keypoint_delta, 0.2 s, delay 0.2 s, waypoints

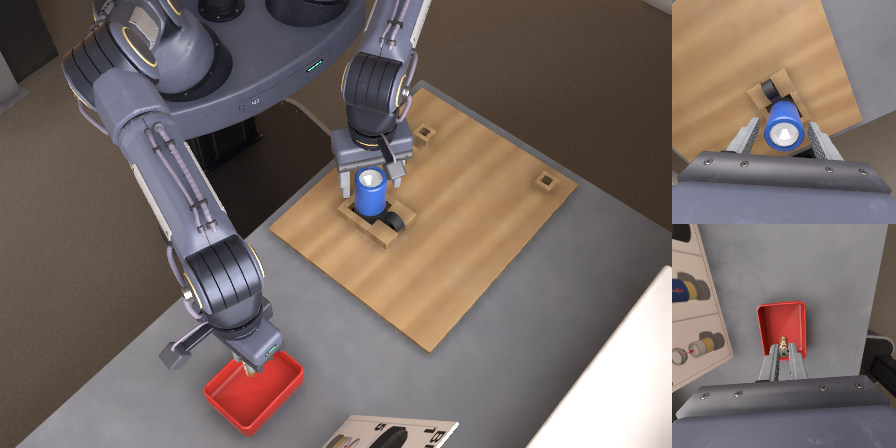R -136 979 422, 0 100 0, -75 0 66, 13. L 35 1003 720, 0 100 0, -97 0 -23, 70. Base. Camera 1844, -2 84 54, 100 2 0

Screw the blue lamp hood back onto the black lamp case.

R500514500497500503504500497 L500490500496499499505499502 B500500500
